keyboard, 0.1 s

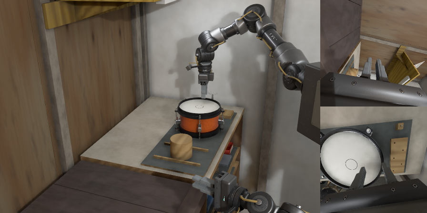R 204 648 1669, 0 100 0, 26 0 97, 46. L 92 631 889, -78 2 63, -1 -100 1, 14. Camera 821, -1 39 92, 100 3 0

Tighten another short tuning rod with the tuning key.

R> d11 r1 w7 x10
